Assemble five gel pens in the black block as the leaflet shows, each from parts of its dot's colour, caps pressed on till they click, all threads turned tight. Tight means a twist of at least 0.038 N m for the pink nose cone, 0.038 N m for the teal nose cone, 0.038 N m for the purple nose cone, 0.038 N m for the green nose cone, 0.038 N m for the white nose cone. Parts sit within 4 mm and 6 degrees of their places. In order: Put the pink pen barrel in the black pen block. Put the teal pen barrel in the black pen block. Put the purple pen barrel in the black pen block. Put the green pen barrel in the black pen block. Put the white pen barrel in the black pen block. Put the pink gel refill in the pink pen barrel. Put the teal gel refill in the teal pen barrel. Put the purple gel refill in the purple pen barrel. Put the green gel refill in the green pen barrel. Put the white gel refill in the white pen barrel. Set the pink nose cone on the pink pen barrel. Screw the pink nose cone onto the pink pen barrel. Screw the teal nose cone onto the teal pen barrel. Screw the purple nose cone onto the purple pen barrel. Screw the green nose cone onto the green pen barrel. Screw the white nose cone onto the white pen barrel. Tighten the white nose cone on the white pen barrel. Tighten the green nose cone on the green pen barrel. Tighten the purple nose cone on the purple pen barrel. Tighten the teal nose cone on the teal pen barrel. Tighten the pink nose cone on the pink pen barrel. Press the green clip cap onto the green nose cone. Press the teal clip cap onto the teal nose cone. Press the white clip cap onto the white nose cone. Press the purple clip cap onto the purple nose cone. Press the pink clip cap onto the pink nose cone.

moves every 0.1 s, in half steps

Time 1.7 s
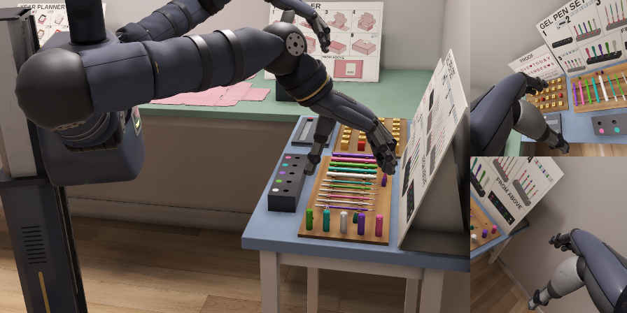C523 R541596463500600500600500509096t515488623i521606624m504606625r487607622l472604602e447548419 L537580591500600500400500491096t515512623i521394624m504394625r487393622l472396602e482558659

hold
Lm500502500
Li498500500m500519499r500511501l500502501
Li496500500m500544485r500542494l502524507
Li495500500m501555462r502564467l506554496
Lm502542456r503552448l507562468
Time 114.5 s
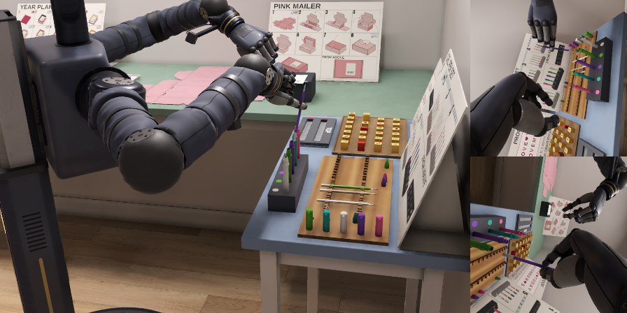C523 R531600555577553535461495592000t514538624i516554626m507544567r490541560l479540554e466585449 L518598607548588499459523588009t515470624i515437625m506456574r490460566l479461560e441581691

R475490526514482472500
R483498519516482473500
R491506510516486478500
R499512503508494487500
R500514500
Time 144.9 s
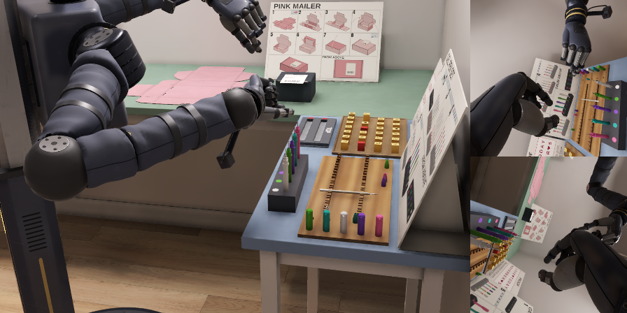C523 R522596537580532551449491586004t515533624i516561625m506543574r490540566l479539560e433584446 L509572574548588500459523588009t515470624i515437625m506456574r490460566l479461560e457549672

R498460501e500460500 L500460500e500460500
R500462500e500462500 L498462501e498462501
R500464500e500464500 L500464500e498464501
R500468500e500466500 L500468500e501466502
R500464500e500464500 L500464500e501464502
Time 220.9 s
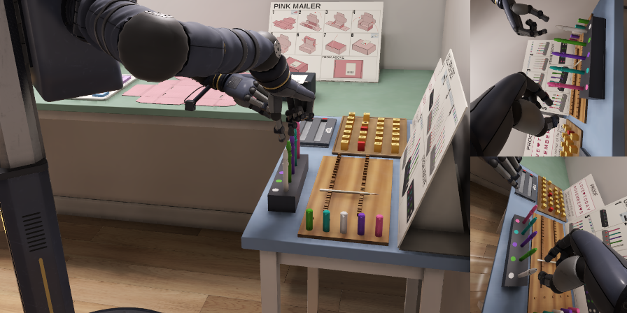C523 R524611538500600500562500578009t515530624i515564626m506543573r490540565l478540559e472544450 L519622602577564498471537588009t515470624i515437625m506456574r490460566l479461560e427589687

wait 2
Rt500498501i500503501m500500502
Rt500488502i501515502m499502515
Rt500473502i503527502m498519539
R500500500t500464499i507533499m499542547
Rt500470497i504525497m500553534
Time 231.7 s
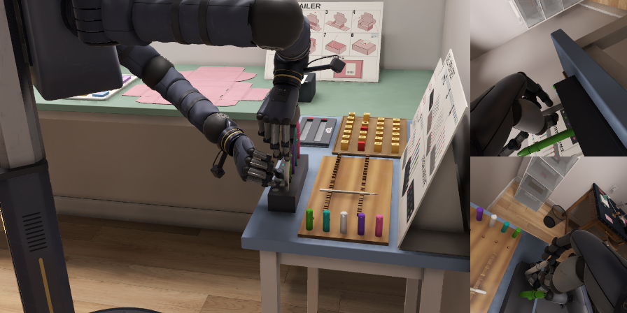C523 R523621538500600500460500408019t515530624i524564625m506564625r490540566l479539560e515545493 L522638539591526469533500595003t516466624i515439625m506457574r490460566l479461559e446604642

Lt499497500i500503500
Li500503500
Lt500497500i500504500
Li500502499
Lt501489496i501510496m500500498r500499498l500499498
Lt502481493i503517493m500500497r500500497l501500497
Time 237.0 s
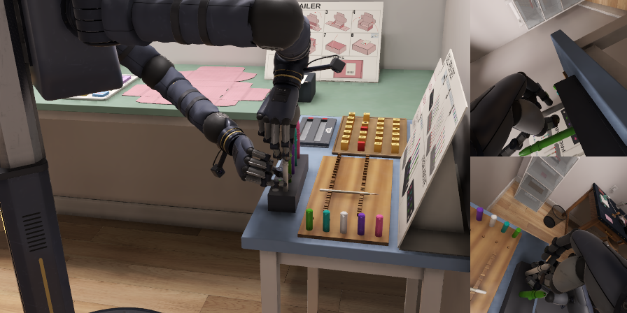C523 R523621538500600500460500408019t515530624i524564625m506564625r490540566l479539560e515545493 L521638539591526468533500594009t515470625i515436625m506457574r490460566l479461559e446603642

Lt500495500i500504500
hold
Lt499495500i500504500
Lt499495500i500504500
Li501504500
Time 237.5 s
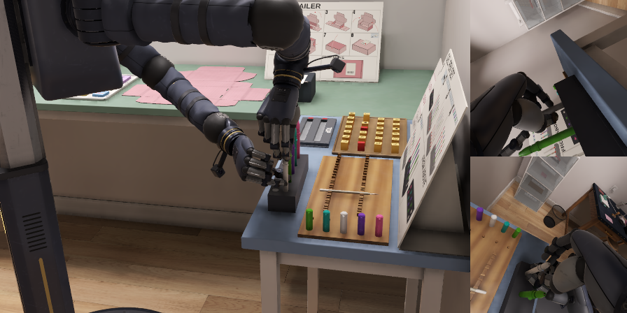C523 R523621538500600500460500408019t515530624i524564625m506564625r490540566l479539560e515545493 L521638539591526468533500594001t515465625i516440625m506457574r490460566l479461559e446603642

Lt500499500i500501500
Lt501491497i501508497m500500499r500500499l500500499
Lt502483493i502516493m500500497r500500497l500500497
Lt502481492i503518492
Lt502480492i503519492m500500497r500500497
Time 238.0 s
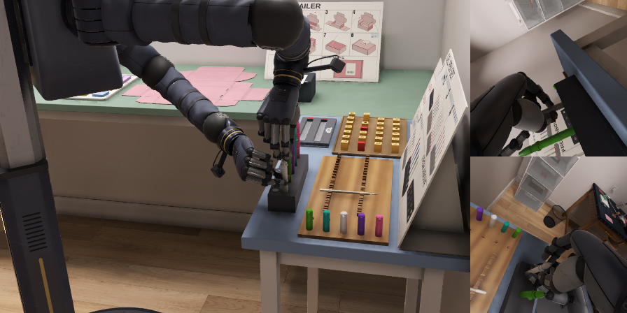C523 R523621538500600500460500408019t515530624i524564625m506564625r490540566l479539560e515545493 L521638539591526468533500594000t515462624i516442625m506456572r490460563l479461556e446603642

Lt503480492i504520492m500500497r500500497l501499498
Lm500500497l501499498
Lm500500497r500500497l501499498
Li497520491m500500497r500500497l500500498
hold
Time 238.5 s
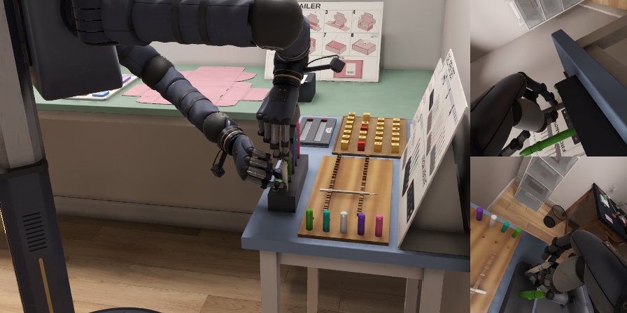C523 R523621538500600500460500408019t515530624i524564625m506564625r490540566l479539560e515545493 L521638539591525468533500594000t516462624i523443625m506456567r491460559l479460553e446603642

R499500498 Lt502479491m500500497r499499497l500500498
R494500496501500502500
R494500496t500504500i500495500m500495500
Lt504480491i498521490m500499498r500499499l500499499
Ri500494500m500495500
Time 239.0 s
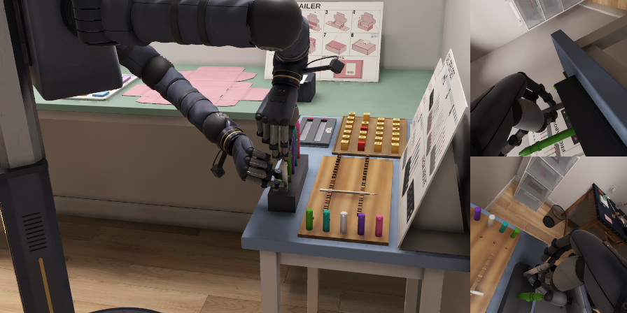C523 R522621538500600500460500408012t515533624i524560626m506560625r490540566l479539560e515545492 L521638539591526468533500594000t515461624i519442625m506456564r490458557l479459551e445604642

Rt500503501i500494500m500495500
Rt500503501i500494500m500495500 L500498500t506480492i502520491r500499499
Rt500504500i500494500m500494500
Rt500501500i500494500m500494500
Rt500505498i500498499m500498499
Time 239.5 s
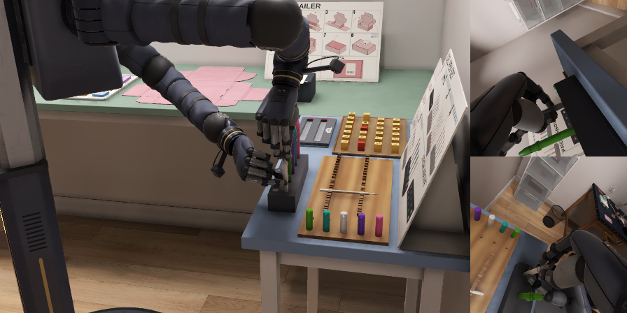C523 R522621538500600500460500408004t515534625i524553626m506553626r490540566l479539560e515545492 L521638539591526468533500594000t515462624i516443625m506455563r490458556l478459551e446603642

Rt501510497i499497498m500498498r500500498l501501498
Rt501513496i499497497m500498497r500500497
R498500501500522500500t501510497i499500498l501501497
R497500499500564500500r500500497e495502487
R499500498500592500500t501507498m499496498r500500497l500500498
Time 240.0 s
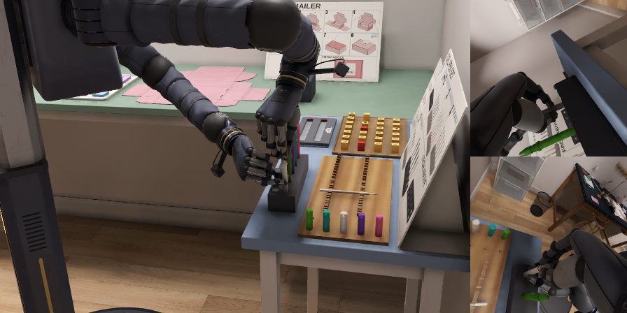C523 R522622538500600500433500425002t515537624i523554625m507555625r490540562l479540556e515545491 L521638539591526468533500594000t515462624i516443625m506455563r490458556l478459551e446603642

R501500497500602500500i499496499l500500498
R501500497500602500500t501508498m499495498r500500497l500500498e477504457
R499500498500602500500t501509497i499495498m500494497l500501498
R497498499500602500500t501510497r500501497l500501498
R497500499500604500500l500501498
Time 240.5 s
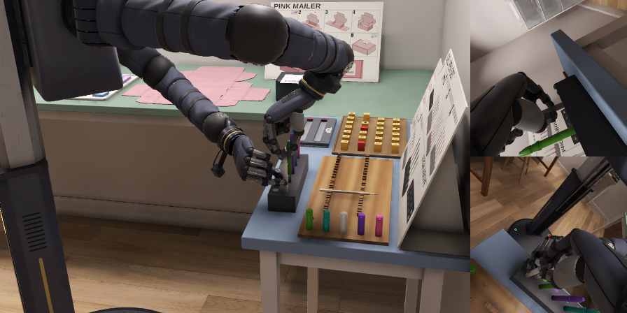C523 R522622537500600499400500503001t515537624i523553625m506555625r490540559l479541553e508547480 L521638539591526468533500594000t515462624i516443625m506455563r490458556l478459551e446603643

R499500498502604499500r500501498l500501498e447498434
R499498498502602499500
R497498499502602499500
R497500499500602500500r499501499
R497500499500602500500
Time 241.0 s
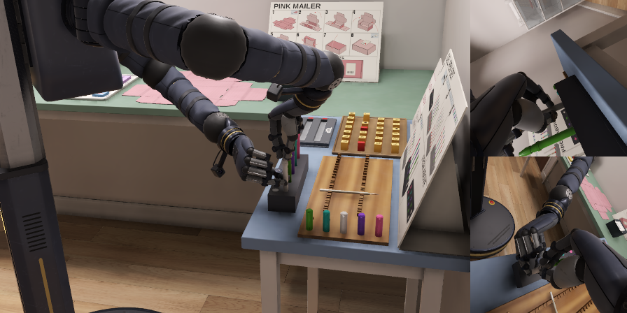C523 R522622537499600499456501590001t515537624i523553625m507555625r490542557l478542552e491547462 L521638539591526468533500594000t515462624i516443625m506455563r490458556l478459551e446603642

R498500501502602499500
R496498501502594499500
R496498501499580498500
R498500501499570498500
R498500501499566498500e468500486
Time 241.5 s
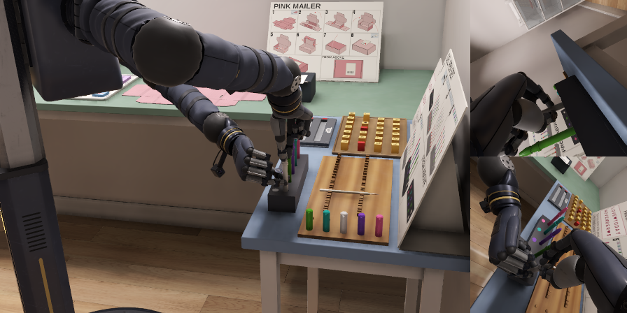C523 R522622537499600500533501594001t515537624i523553625m507555625r490542556l478542551e476546452 L521638539591526468533500594000t515462623i516442625m506455563r490458556l478459551e446603642

R498500501500562500500
R498498501500560500500
R499498503500560500500
R499500503500566500500 Lt507480492
R499500503500570500500
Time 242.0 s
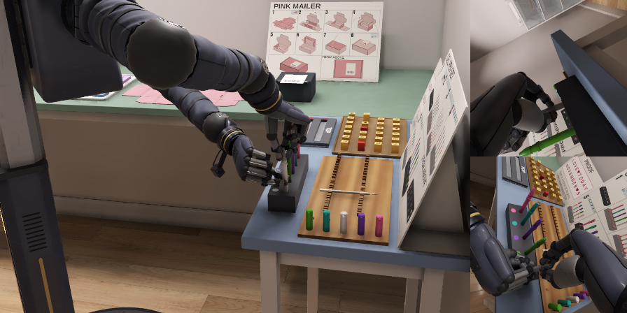C523 R522622537499600500581501559001t515537624i523553625m507555625r490542556l478542551e474547452 L521638539591526468533499594000t515461623i516442625m506455563r490458556l478459551e446604643

R501498502499564498500t500507498i500497499m499496498r500501499
R500498500499538498500t500502500i500499500m500499500r500501500
Rt500499500i500501500m500501500r500499500
R500500500500502500500t500498500i500502500m500502500r500499500
Rt500496499i500503499m500503499
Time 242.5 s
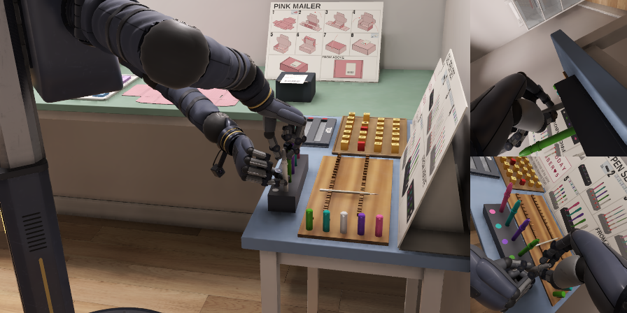C523 R522622537500600500592500539005t515536624i524555625m506557625r490541556l478542551e478547454 L521638539591526468533499594000t515461624i516442625m506455563r490458556l478459551e446604643

Rt500495500i500505500m500504500r500500501
Rt500494500i500509500m500507500r500500503l500498504
Ri500509500r500499504l500499503
Ri499507500r500499507l501498504
Ri500502500l501499504
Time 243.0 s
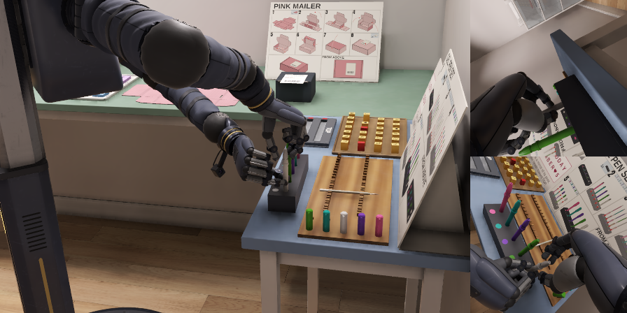C523 R522622537500600500592500539020t515530624i524566625m506564625r490540562l478540555e478547454 L521638539591526468533499594000t516462624i516443625m506455563r490458556l478459551e446604643

R500500500500494500500i500499500r500500504l501499504
R498500501501468502500r500500502
R497500499501442502500r500500502l500500502
R499500498500432500500
R501498497501434497500
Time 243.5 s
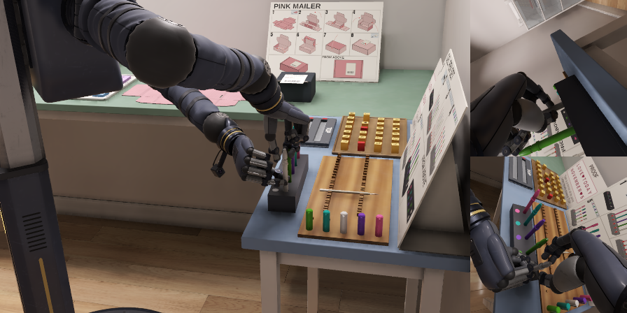C523 R521622537499600499568501573020t515529624i524565625m506564625r490540566l478539559e474546451 L521638539591526468533499594000t516462624i516443625m506455563r490458556l478459551e446604643

R504498499502438499500
R504500499502440499500
R500500500500438500500
R500500500500434500500
R501498502502432499500
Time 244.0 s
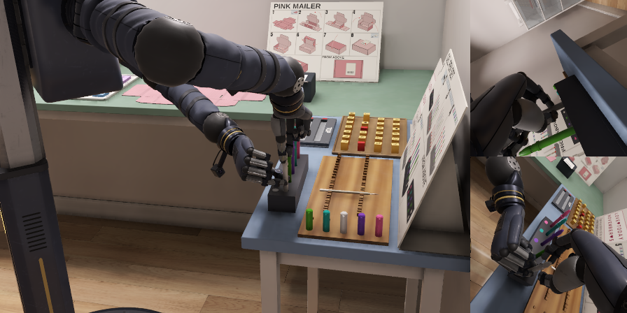C523 R522622537500600500515500599020t515529624i524565625m506564625r490540566l478539560e477546453 L521638539591526468533499594000t516462624i516443625m506455563r490458556l478459551e446604643

R501498502502422499500
R500500500500408500500e563506535
R501500502500400500500
R501500502500398500500e577500556 Le497502497
R498502501500396500500
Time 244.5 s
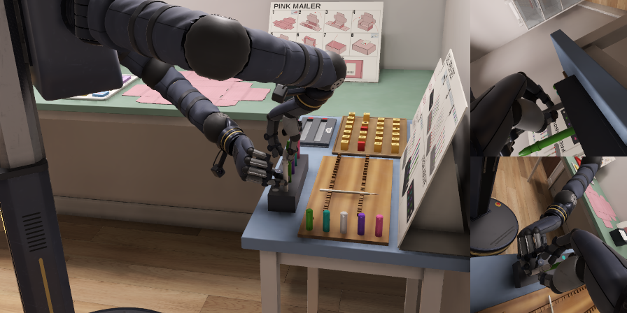C523 R522622537500600501432500574020t515529624i524565625m506564625r490540566l478539560e493548463 L521638539591526468533500594000t516462624i516443625m506455563r490458556l478459551e446603642

R502498499500396500500
R500502500498396501500e563504567
R500502500497398499500
R500500500497398499500e547498562
R498500501497396499500
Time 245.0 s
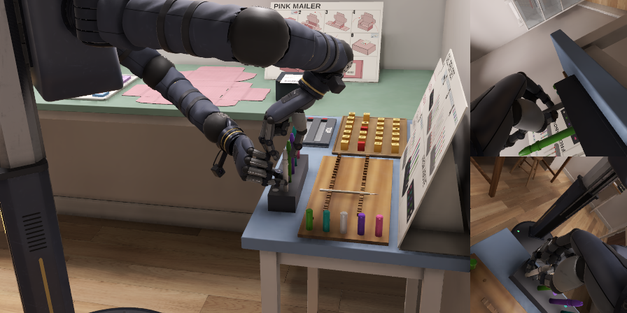C523 R522622537499600501401500485020t515529624i524565625m506564625r490540566l478539560e508548480 L521638539591526468533499594000t516462624i516443625m506455563r490458556l478459551e446604643

R498500501499396498500e533494552
R500502500499398498500
R500500500497398499500e522488539
R498500501497398499500
R501498502499428498500
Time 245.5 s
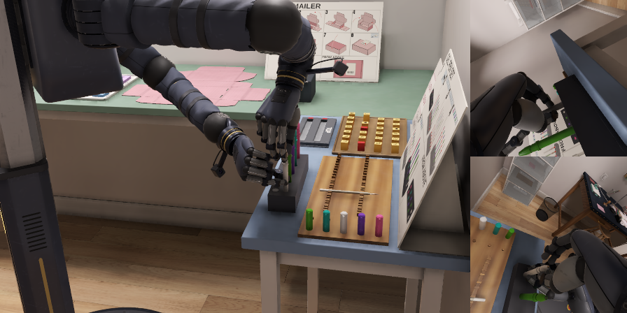C523 R522622538499600500455500411020t515529624i524565625m506564625r490540566l478539560e514546491 L521638539591526468533500594000t516462624i516443625m506455563r490458556l478459551e446604643

R501500502500470500500
Lt504480492
hold
hold
hold
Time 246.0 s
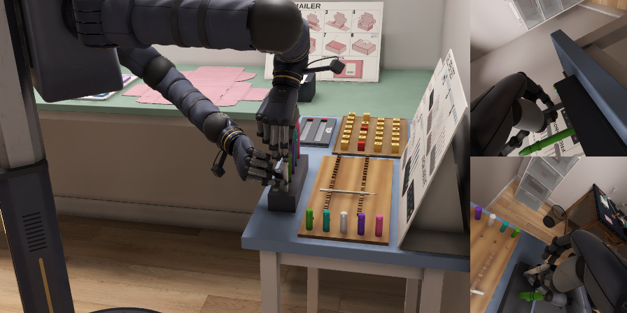C523 R522622538499600500461500408020t515529624i524565625m506564625r490540566l478539560e515546492 L521638539591526468533500594000t516462624i516443625m506455563r490458556l478459551e446604643

R499498503499500498500
Rt500504500i500497500m500496500
R501500502
R501500502t500504500i500497500m500496500
Rt500504500i500496500m500496500
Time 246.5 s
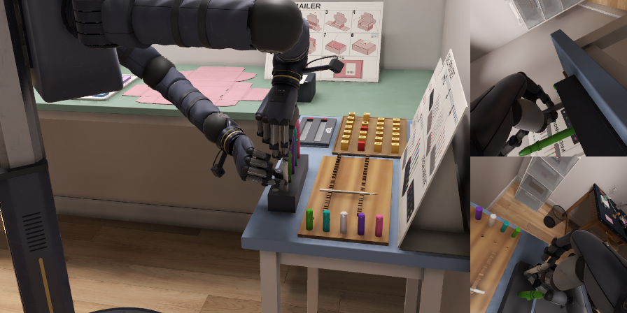C523 R523622538500600500461500408012t515533624i524562625m506560625r490540566l478539560e515546492 L521638539591526468533500594000t516462624i516443625m506455563r490458556l478459551e446604643

Rt500504500m500496500
Rt500504500i500496500m500495500
Rt500504500i500496500m500495500
Rt500504500i500496500m500495500
Rt500499500i500496500m500499500
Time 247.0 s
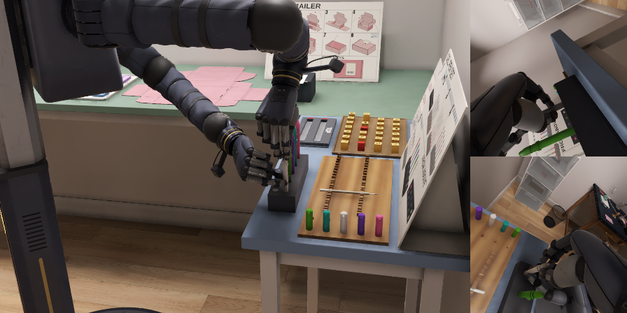C523 R523622538500600500461500408003t515537625i524556625m506554626r490540566l478539560e515546492 L521638539591526468533500594000t516462624i516443625m506455563r490458556l478459551e446604643

Ri500496500m500501499
Rt500505499i499500500m500498499
Rt501511497i499499499m500495498r500500498l501500498
R500500500500508500500t501510497m500496499r500500497
R500500500500544500500t501507498l501500497
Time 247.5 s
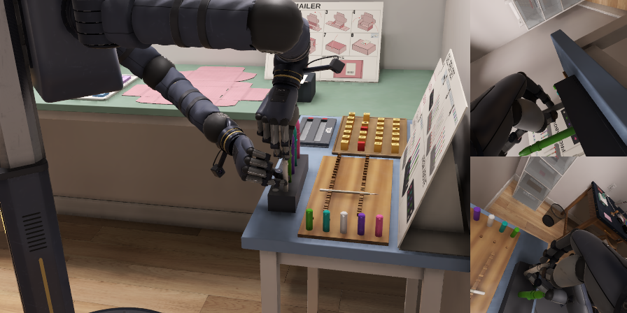C523 R522621538500600500454500411002t515538624i524556625m507554625r490540564l479539558e515546492 L521638539591526468533500594000t516462624i516443625m506455563r490458556l478459551e446604643

R499500498500582500500t500507498i499496499m499496499r500500497
R501500497502598499500t500508498m499495498r500500497l500500497e486502473
R501500497502602499500t501509497i499495498
R499500498500604500500t501511496m500495497r500500497l501501498
R497500499500602500500t502512496i499495498m500494497l501501498
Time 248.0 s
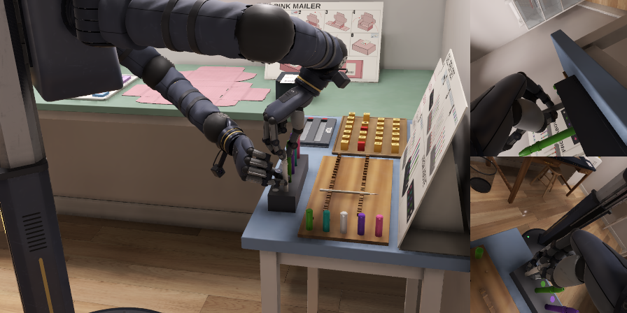C523 R523622538500600500401500484001t515539624i524555625m506553625r490540560l479540554e511548484 L521638539591526468533500594000t515462624i516443625m506455563r490458556l478459551e446604642

R500500500502602499500r500501497l500501498
R500500500502602499500l500500498e452494436
R497500499502602499500m500496498r500501498l500501498
R497500499502604499500
R497500499502604499500
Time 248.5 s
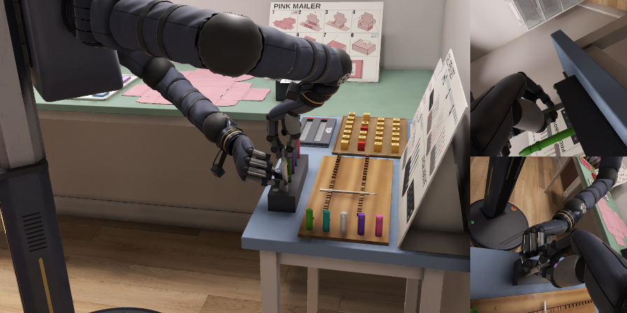C523 R523622538500600499432501573000t515539624i524556625m506552624r490541557l479541551e497548467 L521638539591526468533500594000t515462624i516443625m506455563r490458556l478459551e446604643

R497500499502602499500r499501499l500501499
R498500501502602499500 Lt506481493
R498500501502600499500
R496500501501588497500r500502499
R496500501501574497500
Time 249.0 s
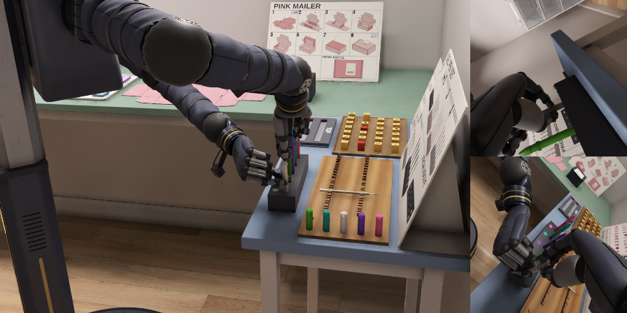C523 R522622538500600499515501599000t515539624i524556625m506552624r490543556l478542551e479547454 L521638539591526468533499594000t516462624i516443625m506455563r490458556l478459551e446604643

R498498501502566499500
R498498501500562500500
R497500503500560500500
R497500503502560499500t501509497i498493498
R499500503500564500500
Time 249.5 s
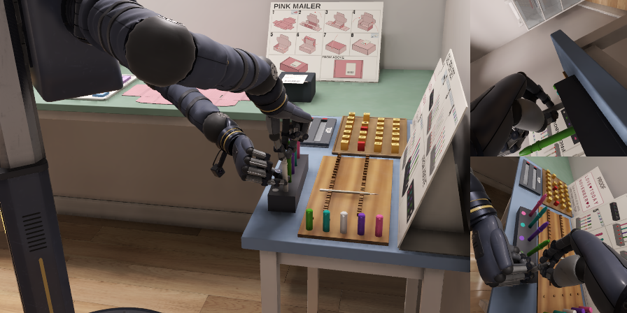C523 R522622538500600500568500574000t515540624i524556626m506552624r490543556l478542551e474546451 L521638539591526468533499594000t516462624i517443625m506455563r490458556l478459551e446604643

R499500503500568500500
R501500502500570500500i498493497
R501498502499552498500t501504499i499497499m500499500
R501498502499524498500t500499500i500501500m500501500
R500500500t500498500i500502500m500502500
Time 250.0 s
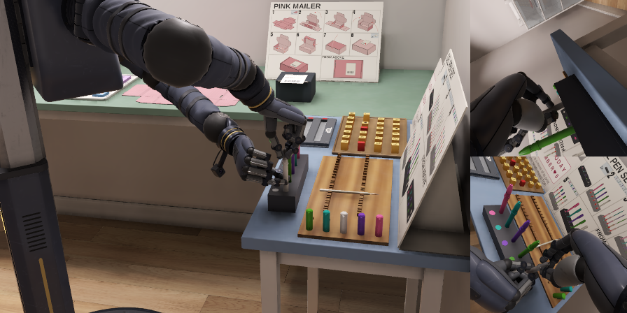C523 R522622538501600500592499538001t515538624i524558626m506552624r490543556l478542551e479547454 L521638539591526468533500594000t516463624i517443625m506455563r490458556l478459551e446604643

Rt500497500i500503500m500504500 Lt504480492
Rt500497500i500504500m500504500
Rt500493500i500507500m500511501r500498502l500499502
Rm500512501r500499504l500499503
Rt500495500i500503500m500510501r500498507l501498506
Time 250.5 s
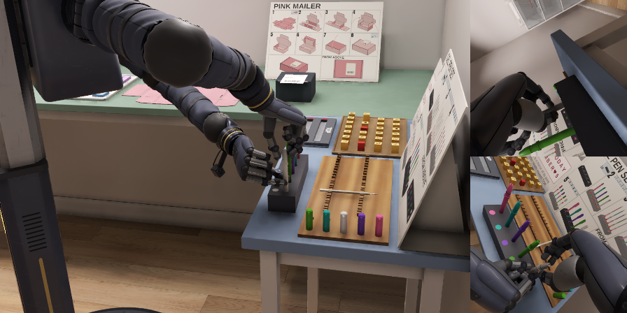C523 R522622538501600500592500539018t515531624i524565626m506564625r490542559l478541553e479547454 L521638539591526468533500594000t516462624i517443625m506455563r490458556l478459551e446604643

Rm500503500l500499504
Rm500499500r500500504
R500500500500482500500r500500502l500500502
R497500499500452500500r500500502
R497500499500434500500e467498484
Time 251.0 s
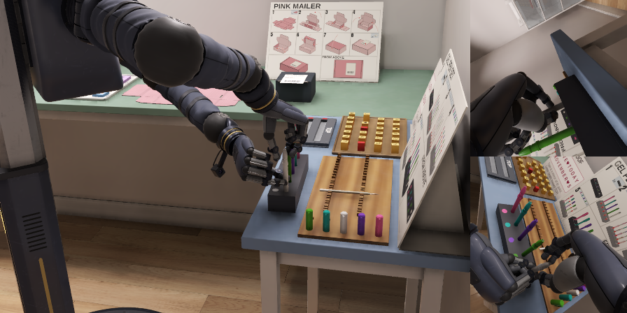C523 R522622538500600500581500559020t515530624i524565626m506564625r490541564l478540558e476546453 L521638539591526468533500594000t516462624i517443625m506455563r490458556l478459551e446604643

R501500497500432500500r500500501l500500502
R504498499500438500500r500499501
R503498501500440500500
R500500500500438500500r500499501l501499501
R500500500500436500500
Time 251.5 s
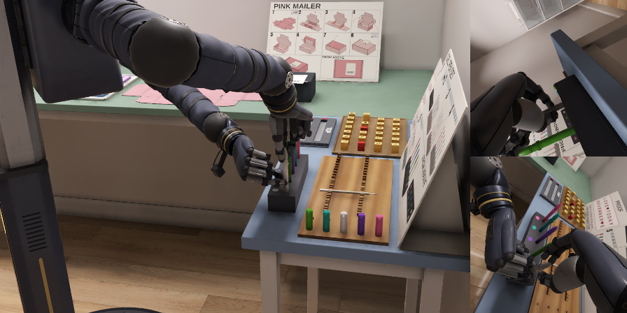C523 R522622538500600499533501594020t515530624i524565626m506564625r490540566l478539560e475546452 L521638539591526468533500594000t516462624i516443625m506455563r490458556l478459551e446604643

R500500500500434500500
R500498500502428499500
R500500500500414500500e552504528
R501500502500402500500e570500543 Le494500496
R501500502500398500500
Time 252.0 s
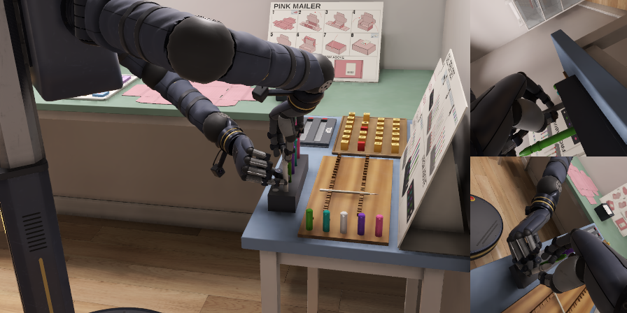C523 R523622538501600500456500590020t515530624i524565626m506564625r490540566l479539560e487547459 L521638539591526468533500594000t516462624i517443625m506455563r490458556l478459551e446604642

R503498501500398500500
R498500501498398501500
R501500502498396501500e569504569
R500502500497396499500
R500500500497398499500
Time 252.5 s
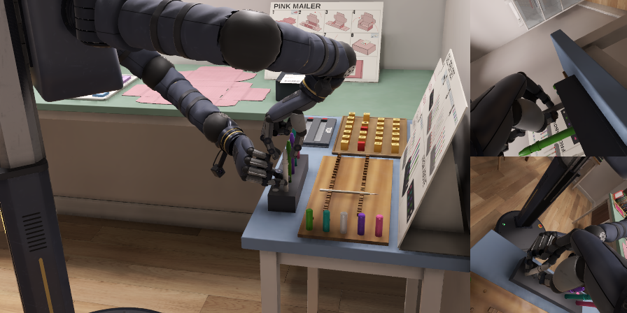C523 R523622538501600501401500514020t515530624i524565626m506564625r490540566l479539560e505549476 L521638539591526468533500594000t516462624i516443625m506455563r490458556l478459551e446604642

R500502500497398499500e545496563
R500502500497396499500
R500500500497396499500
R499500503497398499500e523494541
R498500501497398499500
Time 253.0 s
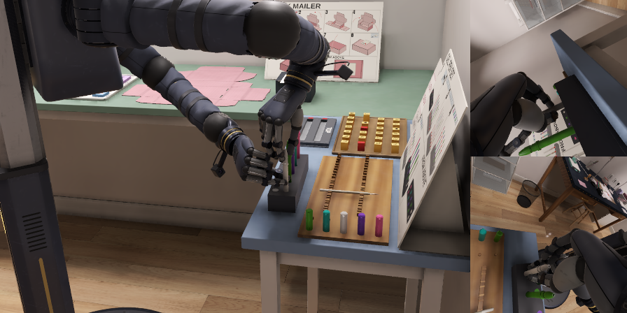C523 R523622538500600501426500432019t515530624i524565626m506564625r490540566l479539560e514548489 L521638539591526468533500594000t516462624i516443625m506455563r490458556l478459551e446604642

R498500501499410498500
R501500502499450498500
R500500500499484498500
hold
hold
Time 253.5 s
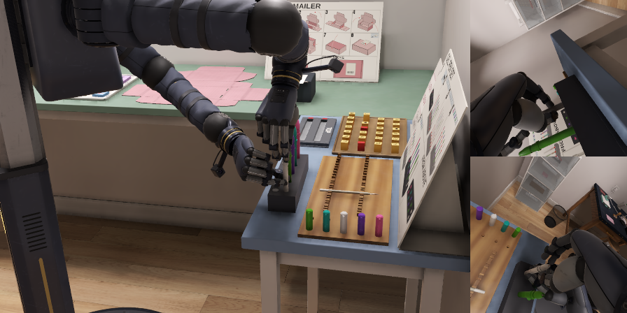C523 R523622538501600500461501408019t515530624i524565626m506564625r490540566l479539560e515547492 L521638539591526468533500594000t516462624i516443625m506455563r490458556l478459551e446604642

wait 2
R501500502
R501500504499500503500t500504500i500494499m500497500
Rt500505500m500496500
Ri500494500m500496500
Rt500504500i500496500m500496500
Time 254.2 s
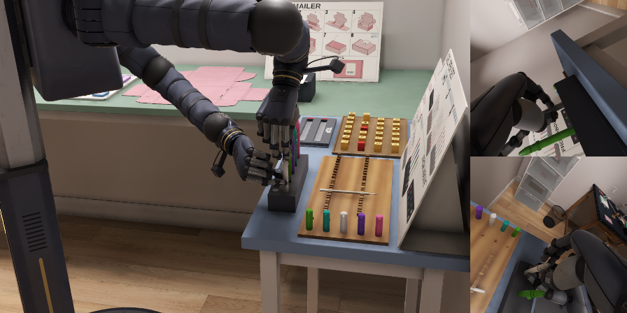C523 R523622539499600500461500408011t515534624i524559625m506561625r490540566l479539560e515547493 L521638539591526468533500594000t516462624i516443625m506455563r490458556l478459551e446604642

Rt500504500i500496500m500496500
Rt500504500i500495500m500496500
Rt500504500i500495500m500496500
Rt500499500i500495500m500496500
Rt500502499i499498499m500499500
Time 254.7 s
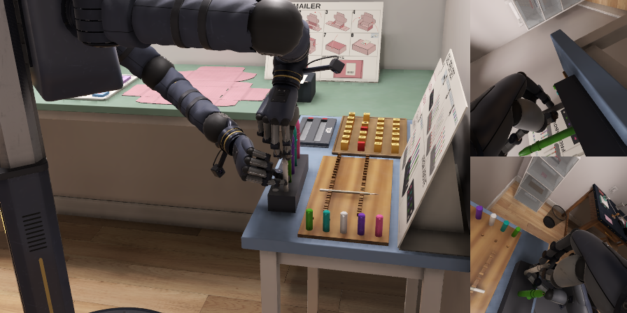C523 R523622539500600500461500408003t515536625i525554626m506556625r490540566l479539560e515547493 L521638539591526468533500594000t516462624i516443625m506455563r490458556l478459551e446604642

Rt501507498i499498499m500499499r500500499l500500499
Rt501513496i498497498m500498498r500500497l500500497
Rt502514496i498495498m500496498l501500497
R500500500500508500500t502512496i498494498m500495498r500500497
R500500500500544500500i499493498r500500497l501501497
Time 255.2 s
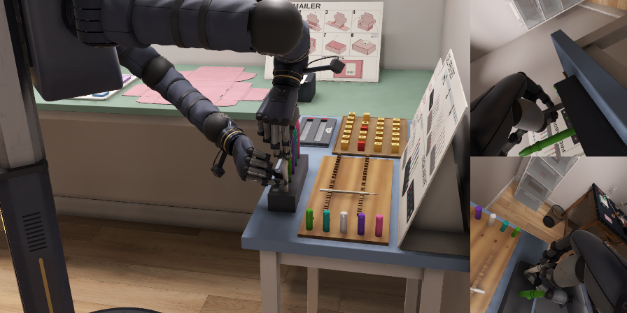C523 R523622539500600500459500409001t515539624i524555626m507556625r490540563l479539557e515547492 L521638539591526468533500594000t516462624i516443625m506455563r490458556l478459551e446604642

R499500498500582500500
R499500498500600500500m499495497r500500497
R501500497500602500500r500500497l500500498e482504466
R499500498500602500500
R499500498500602500500m500496498r500501497l500500498
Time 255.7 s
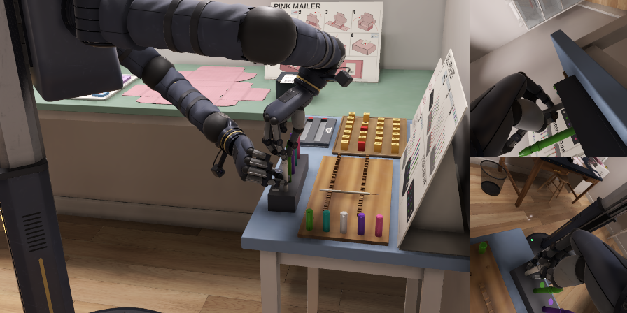C523 R523622538500600499406500465000t514539624i524554626m506555624r490540559l479540554e511549485 L521638539591526468533500594000t516462624i516443625m506455563r490458556l478459551e446604642

R497500499500602500500e461498442
R497500499502602499500
R497500499502602499500r499501499l500501499
R497500499502602499500
R497500499502602499500
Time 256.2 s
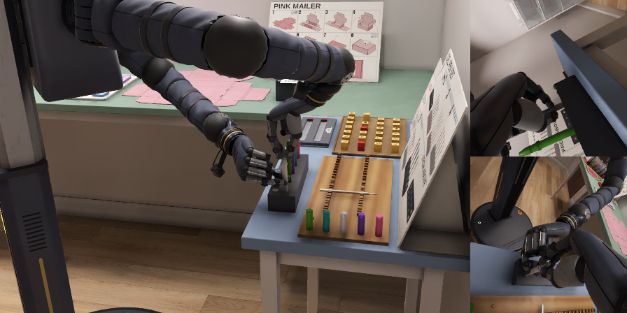C523 R523622538499600499425500566000t514540624i525554626m506554624r490541557l478541552e497549468 L521638539591526468533500594000t516462624i517443625m506455563r490458556l478459551e446604643

R498500501500602500500r500502499l500501499
R498500501499602498500
R496500501501600497500
R496500501501586497500
R496500501499570498500
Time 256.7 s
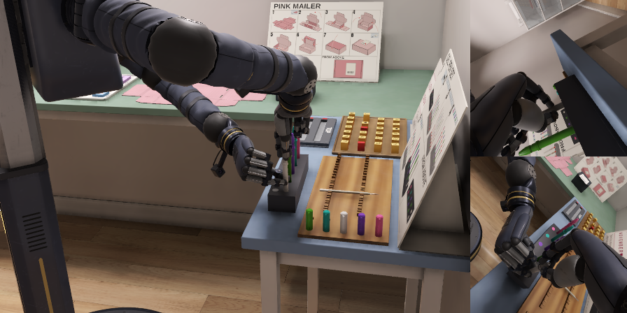C523 R523622538499600499501501600000t514540624i525554626m506554624r490543556l478542551e480547454 L521638539591526468533499594000t516463624i517443625m506455563r490458556l478459551e446604643

R498500501500564500500
R498500501502562499500
R498500501502560499500
R497500503500560500500
R499500503498562501500
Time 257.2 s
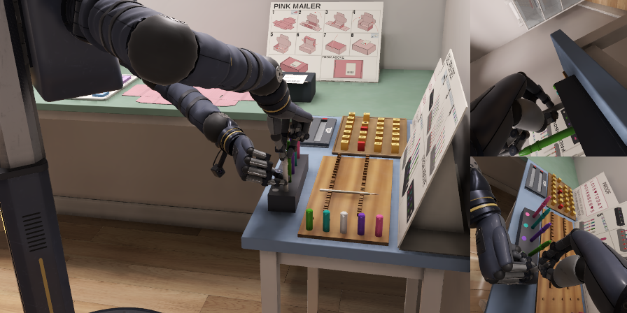C523 R522622538499600500562501579000t514540624i525554626m506554624r490543556l478542551e475545452 L521638539591526468533499594000t516463624i517443625m506455563r490458556l478459551e446604642

R499500503500568500500 Lt503479491
R501500502499572498500
R501500502499556498500t502508497i498495498m500498499r500500501l500500501
R501500502500526500500t501501499i499501499m500503500r500499504l501499503
R500500500t501493500i500509500m500508501r500498508l501498507
